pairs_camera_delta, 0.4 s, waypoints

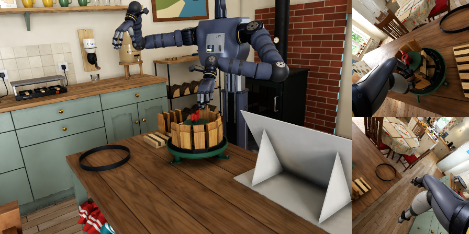R -266 -389 1501, 7 95 30, -64 28 -72, 96, tips 15 -12 123, 21 106 124, 4 106 125, -13 107 122, -28 104 102. L 132 -48 1313, 8 95 31, 43 -31 85, 7, tips 15 -35 124, 24 -57 125, 7 -57 125, -10 -42 56, -22 -41 51. Base. Camera 560, -7 -95 -30

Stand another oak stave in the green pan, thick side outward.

R: position x=+0 y=+0 z=+0 thumb thumb_x=+0 thumb_y=+0 thumb_z=+0 | L: position x=+2 y=+20 z=+7 rotation rx=-0.6 ry=-0.2 rz=+0.1 grip=-7 thumb thumb_x=+2 thumb_y=-14 thumb_z=-5 index index_x=-1 index_y=+6 index_z=-2 middle middle_x=-1 middle_y=+6 middle_z=-3 ring ring_x=+0 ring_y=+1 ring_z=+1 little little_x=+1 little_y=+1 little_z=+1 | base forward=+0 left=+0 turn_left=+0.0
